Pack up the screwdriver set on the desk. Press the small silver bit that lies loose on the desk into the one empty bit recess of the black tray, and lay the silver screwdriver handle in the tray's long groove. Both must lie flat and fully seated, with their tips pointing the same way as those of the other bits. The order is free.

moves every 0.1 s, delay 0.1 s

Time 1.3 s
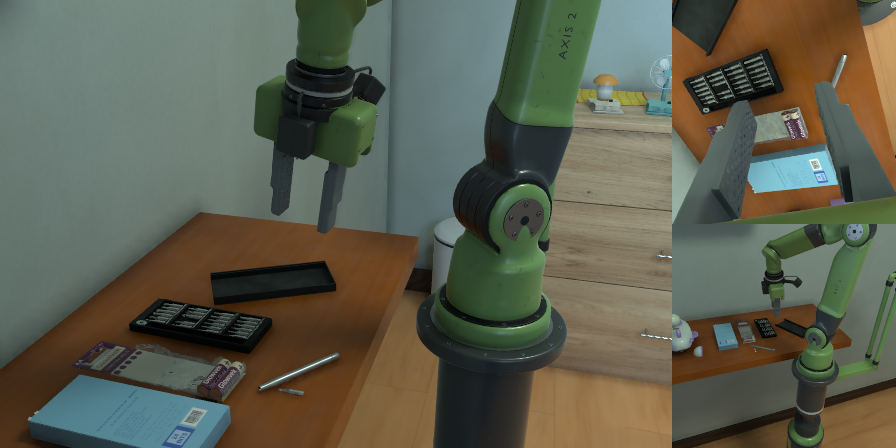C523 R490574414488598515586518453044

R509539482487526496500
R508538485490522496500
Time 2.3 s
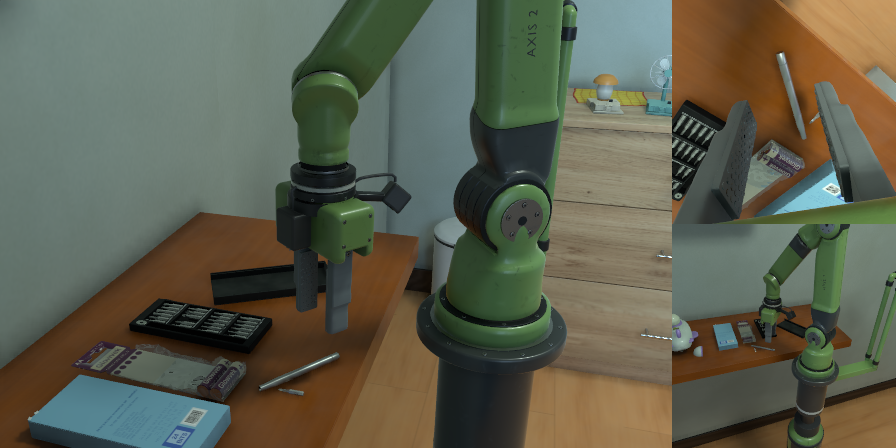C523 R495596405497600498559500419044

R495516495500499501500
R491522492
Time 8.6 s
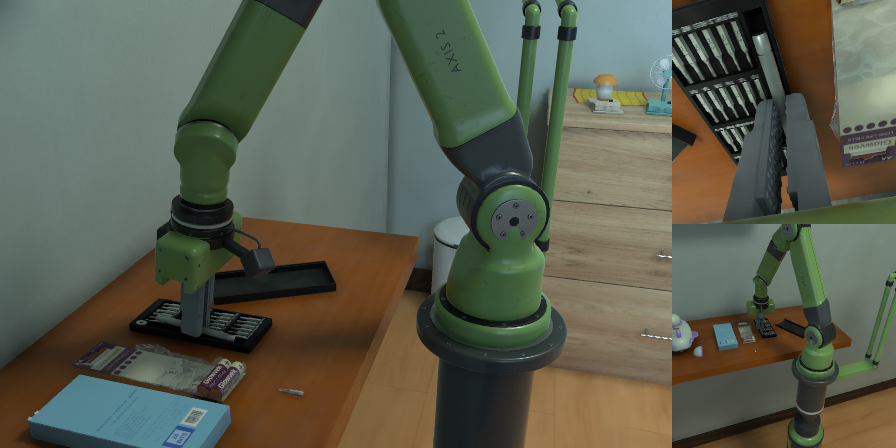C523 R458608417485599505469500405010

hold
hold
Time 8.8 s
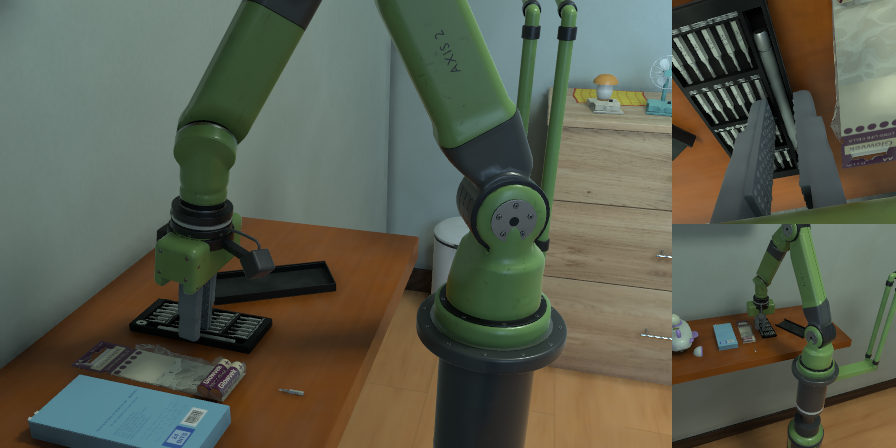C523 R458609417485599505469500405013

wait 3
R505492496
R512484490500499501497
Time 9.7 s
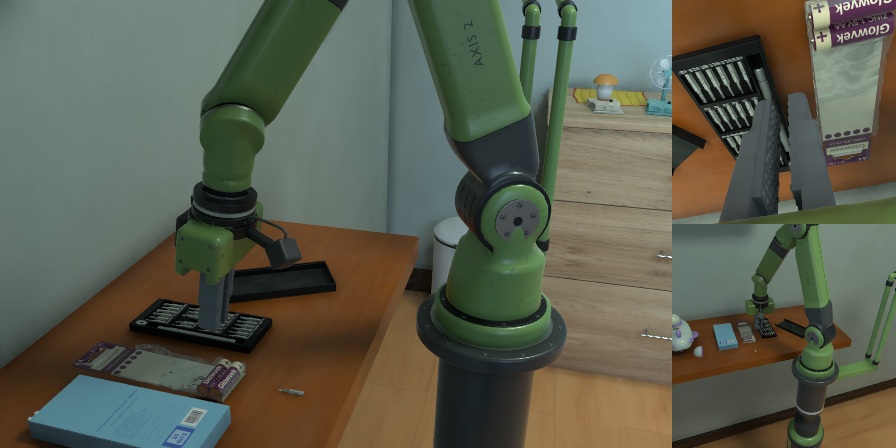C523 R466602410483598505471500404009

R540506466500496502500
R536511469500497502500
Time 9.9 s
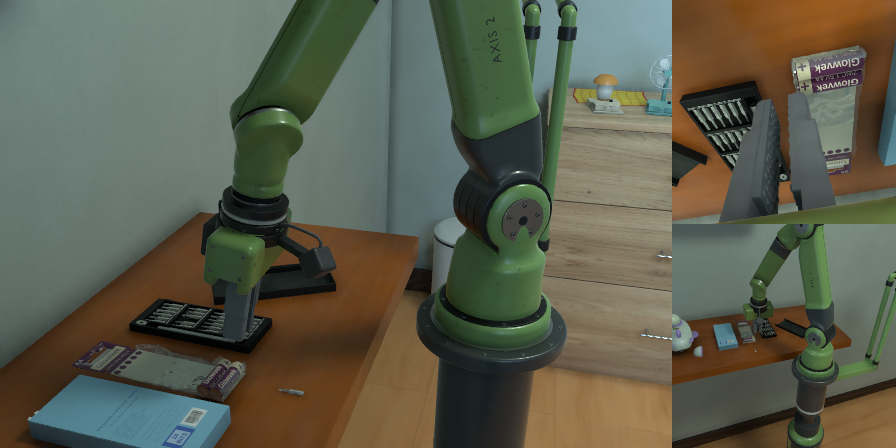C523 R474602403481598506473500404009

R525515478500498501500
R516517486
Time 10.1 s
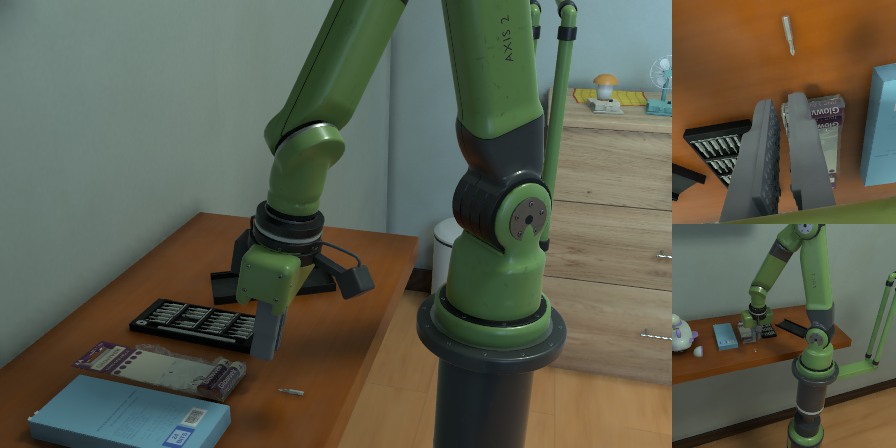C523 R483604395479598506476501403009

R507512494
hold
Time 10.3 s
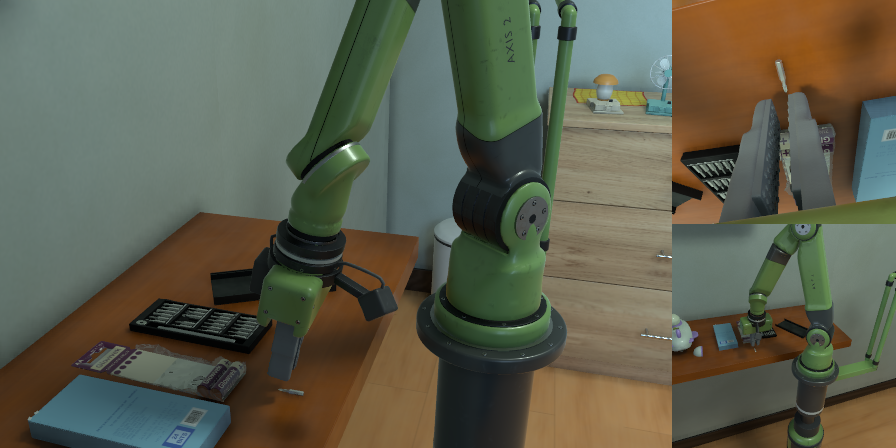C523 R485607393479598506476501403009

R501501499
hold
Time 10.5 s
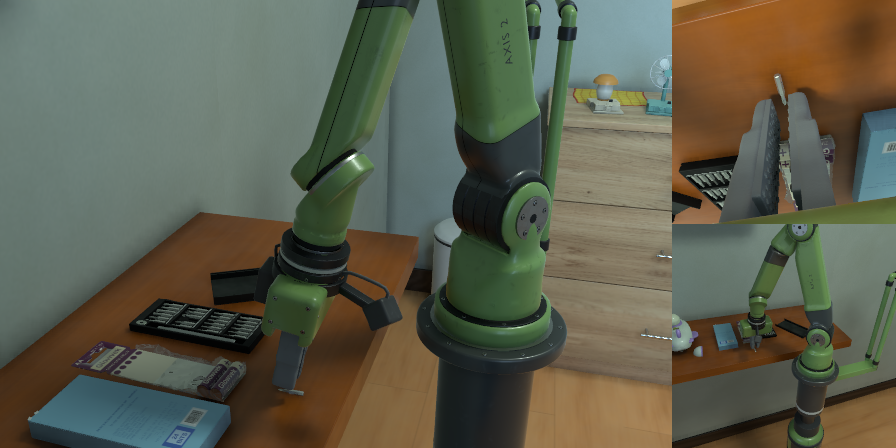C523 R485608393479598506476500403009

hold
R499501500
R499504501499502500500
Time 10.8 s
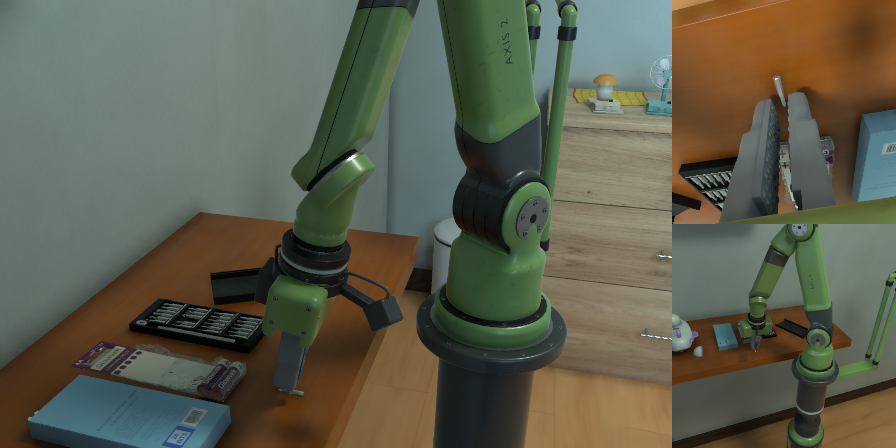C523 R486608392479598505476500403009

R498505501499503500500
R499506501500504500500
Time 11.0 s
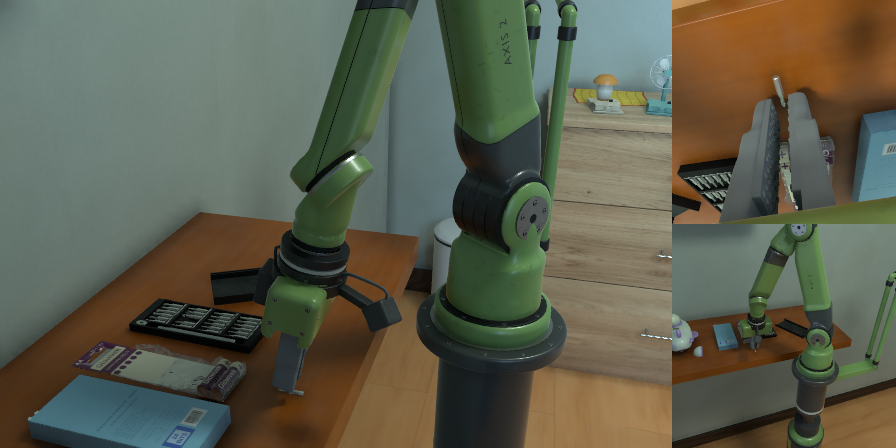C523 R485608392479598505476500403009

R498506500
R499506500
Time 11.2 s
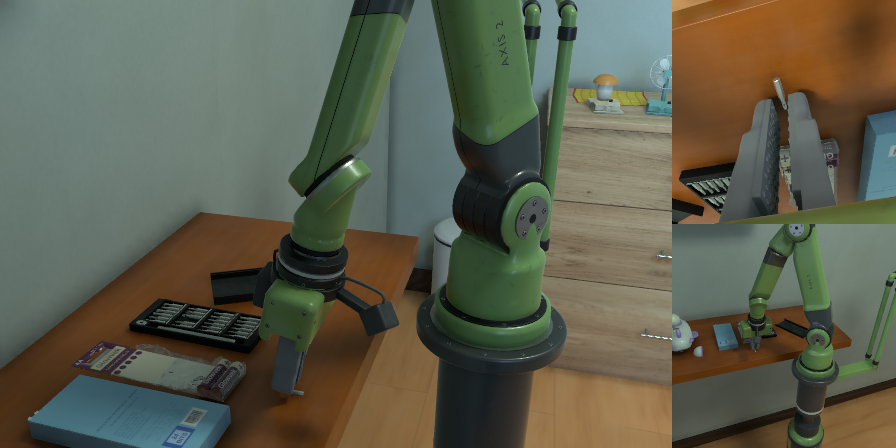C523 R485610393479598505473500404009

R499504500
R500504500
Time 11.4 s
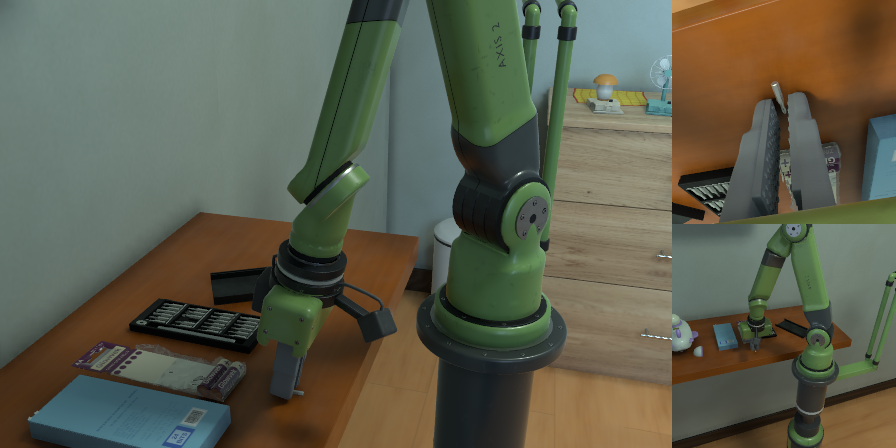C523 R485611393479598506472500404009

hold
R500500500
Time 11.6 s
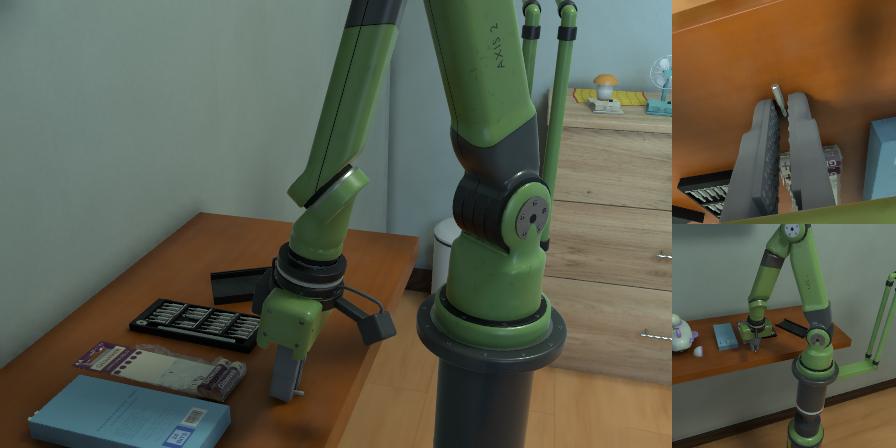C523 R485611393479598506472500404009

hold
hold
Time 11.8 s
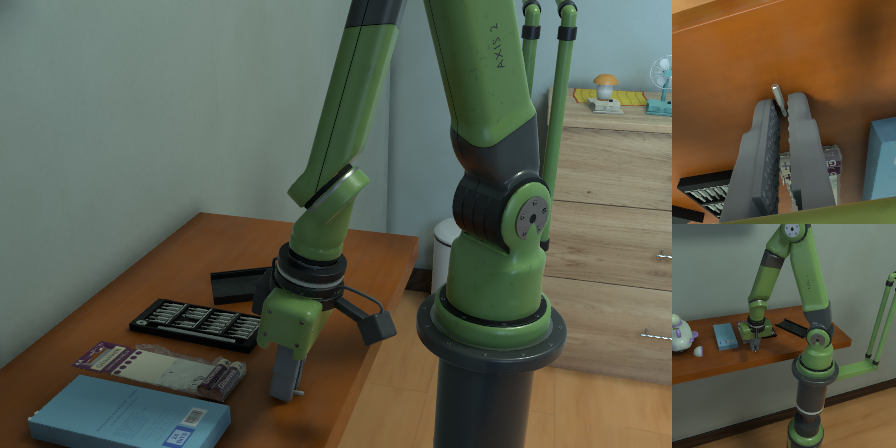C523 R485611393479598506472500404009

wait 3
R500500500500500500491
hold
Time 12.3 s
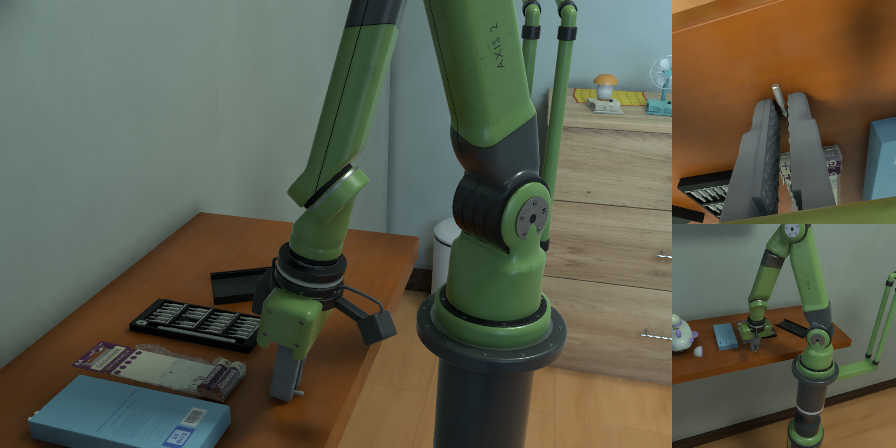C523 R485611393479598506472500404009

hold
hold
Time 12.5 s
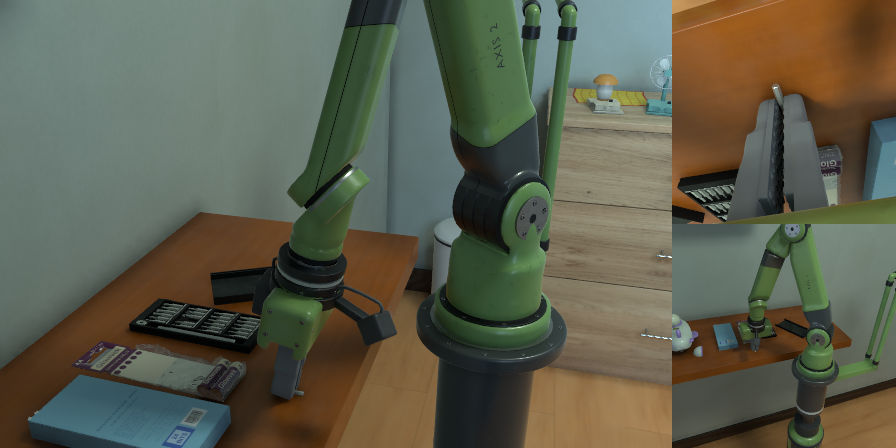C523 R485611393479598506472500404004

hold
hold
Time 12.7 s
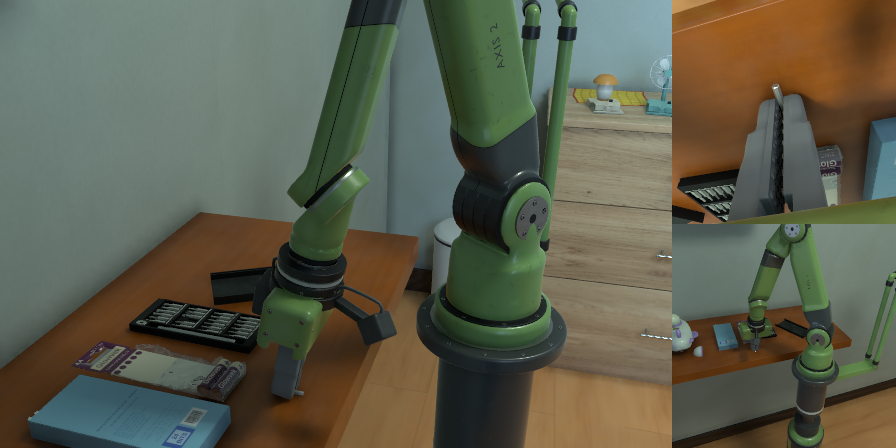C523 R485611393479598506472500404003

hold
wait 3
R496491504
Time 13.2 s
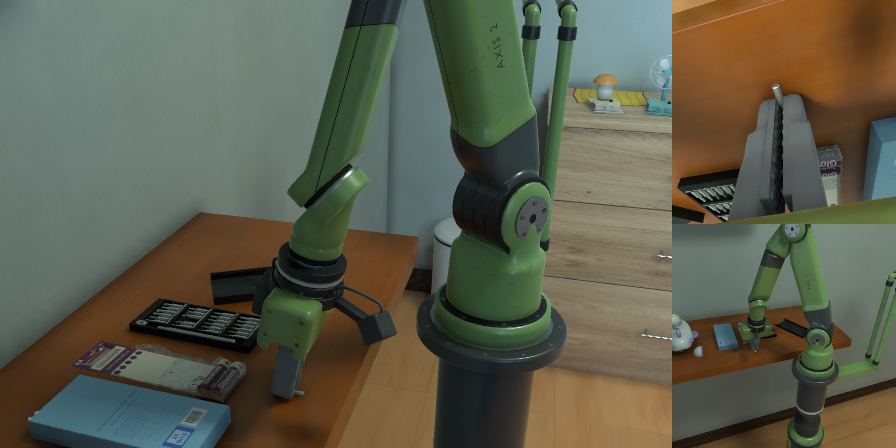C523 R485611393479598506472500404003

R492482508
R483479518500501501500
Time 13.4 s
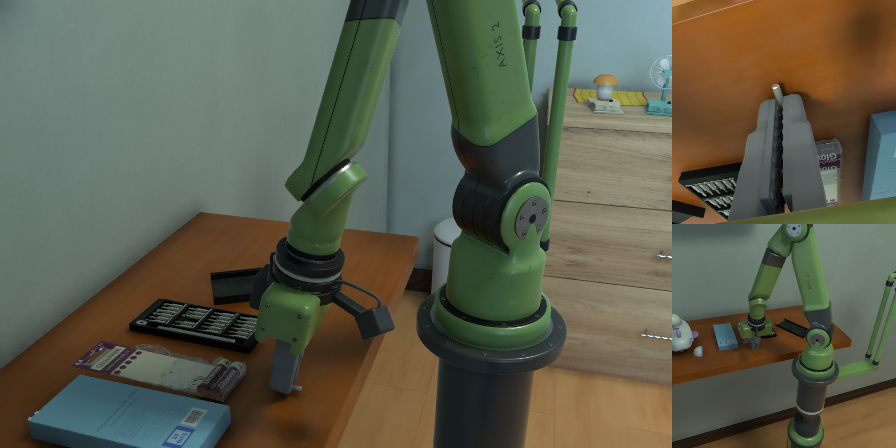C523 R483608394479598506472500404003

R473481527501501502500
R465485535502501503500
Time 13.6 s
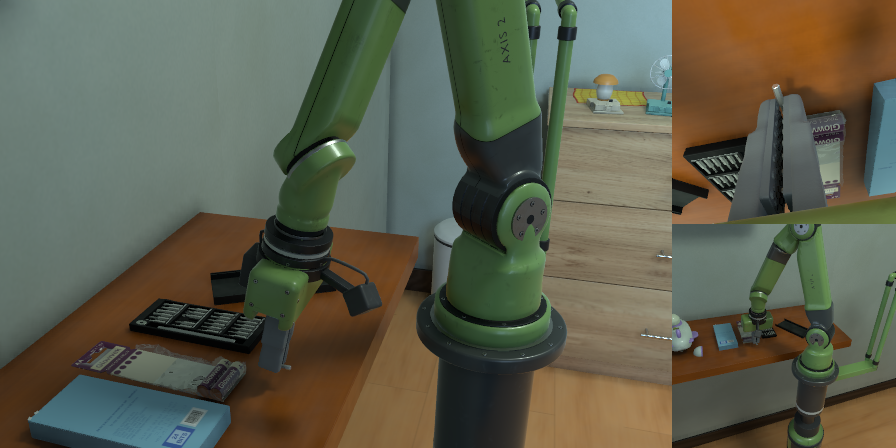C523 R478604399478597506471499404003

R461489539502501504500
R459495541502502504500
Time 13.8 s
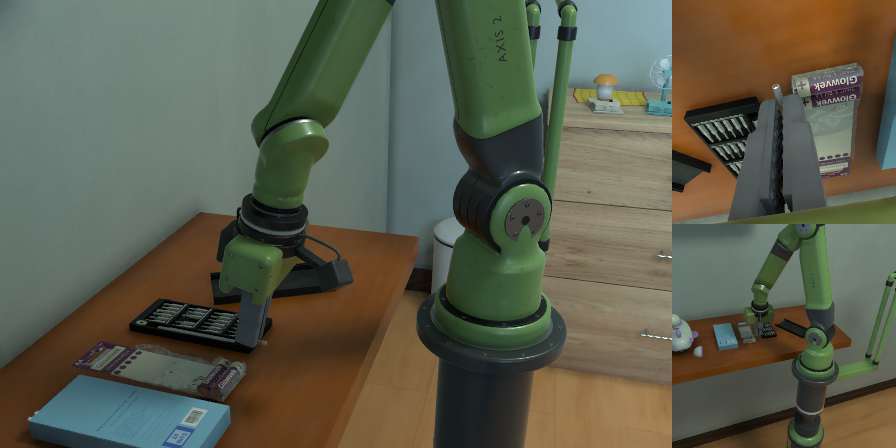C523 R473602405477597507471500404003

R459499540502502504500
R462505538502501503500
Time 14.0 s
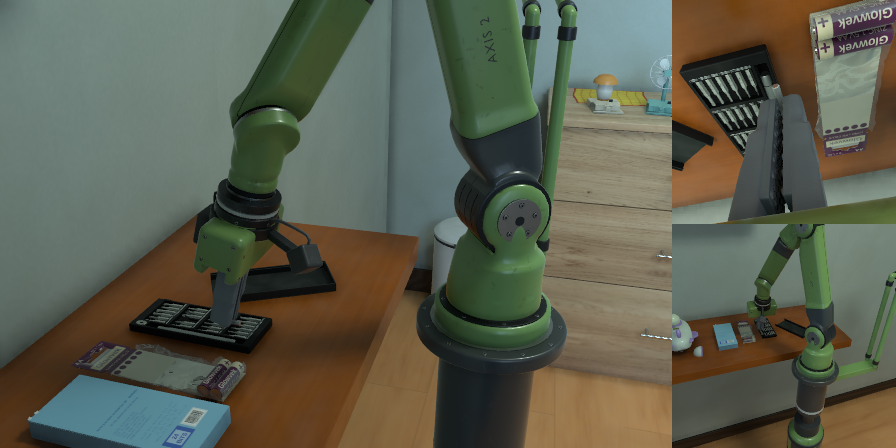C523 R465601413475596508470499405003

R467509533501501503500
R476513524
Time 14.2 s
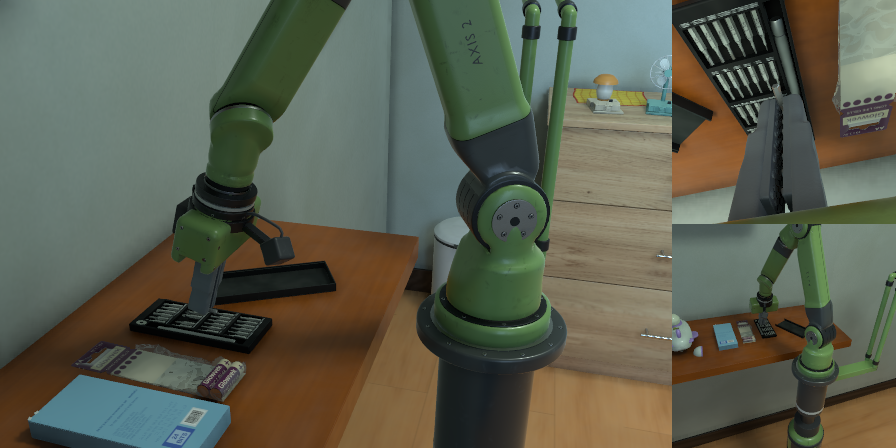C523 R458603420473596508469500405003

R485514514501500501500
R494510506
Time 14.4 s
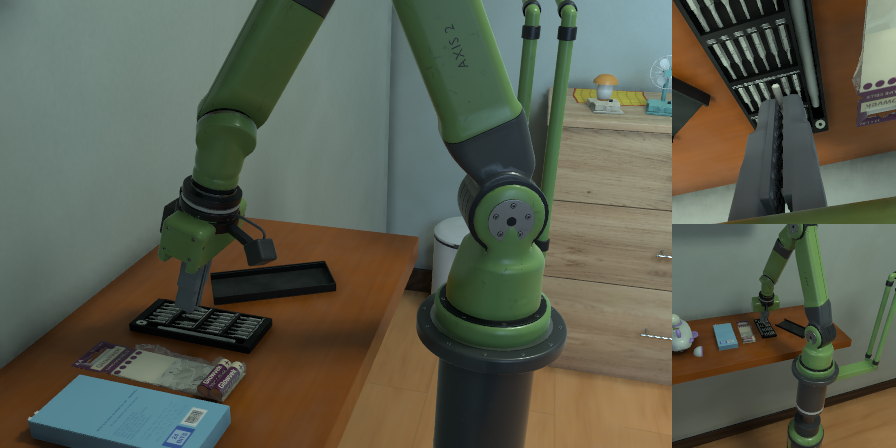C523 R453606425472596509469500405003

hold
hold
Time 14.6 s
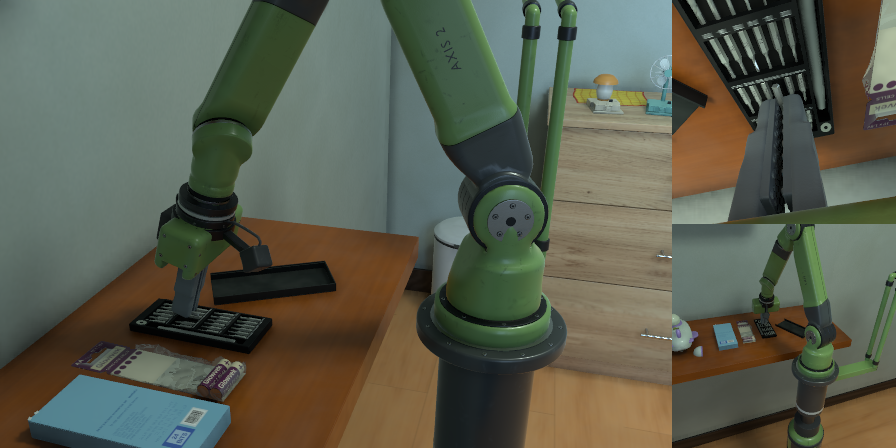C523 R452607426472595509469500405003

R500500500
hold
R499501500
R499502501
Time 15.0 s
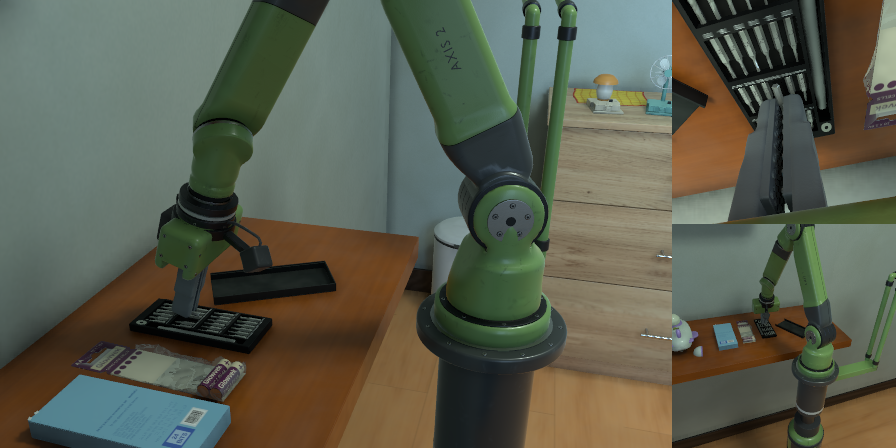C523 R452607426472595509469500405003

R499504501
R499504500
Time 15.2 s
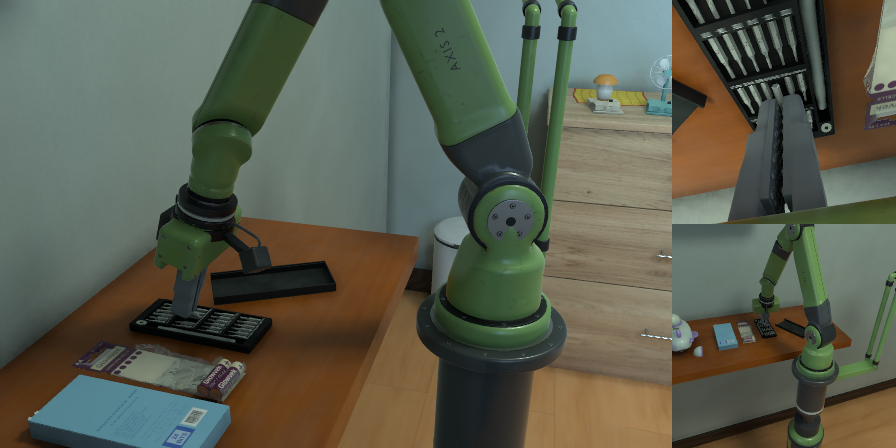C523 R452608426472595509469500405003

R499503500
hold
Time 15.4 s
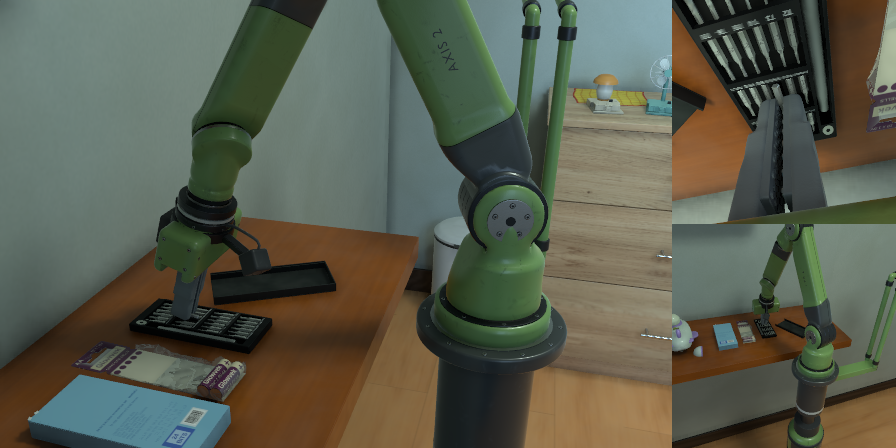C523 R452608426472595509469500405003

hold
hold
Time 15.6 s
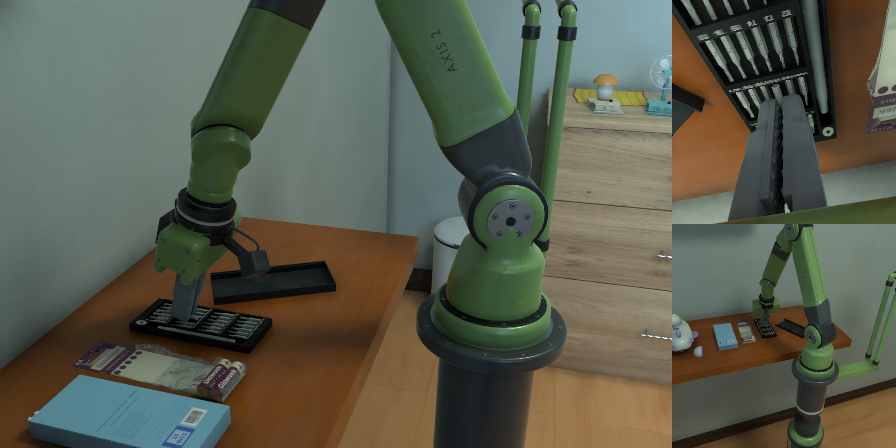C523 R452609426472595509469500405003

R501500500
hold
hold
